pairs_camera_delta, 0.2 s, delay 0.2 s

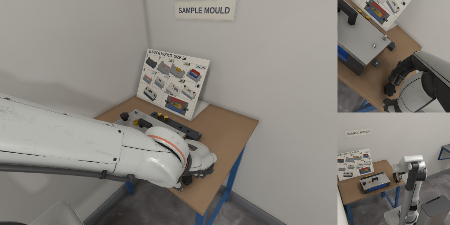R 55 208 523, 6 81 58, 55 -52 66, 47, tips 22 32 177, 34 100 178, 9 101 178, -14 57 94, -30 56 84. Base. Camera 525, -6 -80 -59

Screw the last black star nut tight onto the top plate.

position x=+2 y=+11 z=+9 rotation rx=+0.0 ry=+0.1 rz=-0.1 grip=-34 thumb thumb_x=+0 thumb_y=+13 thumb_z=+0 index index_x=+0 index_y=-12 index_z=+0 middle middle_x=+0 middle_y=-11 middle_z=+0 ring ring_x=+0 ring_y=+0 ring_z=+0 little little_x=+0 little_y=+0 little_z=+0 | base forward=+0 left=+0 turn_left=+0.0
